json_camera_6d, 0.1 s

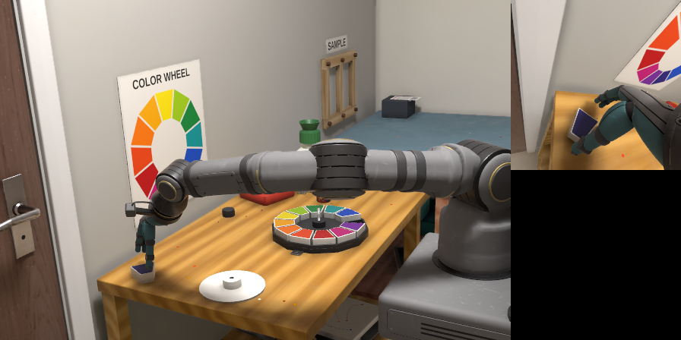R -223 173 1221, -18 96 20, -35 -25 90, 77, tips 12 -6 104, 18 84 105, 4 84 106. Base. Camera 552, -6 -96 -29
{"arm": {"position": [-0.223, 0.173, 1.221], "rotation": [-0.918, -0.096, -0.385, -0.352, -0.250, 0.902], "gripper": 0.077, "thumb": [0.012, -0.006, 0.104], "index": [0.018, 0.084, 0.105], "middle": [0.004, 0.084, 0.106]}, "base": [0.000, 0.000, 0.000]}

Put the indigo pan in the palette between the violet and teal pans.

{"arm": {"position": [-0.224, 0.176, 1.221], "rotation": [-0.918, -0.096, -0.385, -0.352, -0.250, 0.902], "gripper": 0.075, "thumb": [0.012, -0.003, 0.104], "index": [0.018, 0.081, 0.105], "middle": [0.004, 0.082, 0.106]}, "base": [0.000, 0.000, 0.000]}
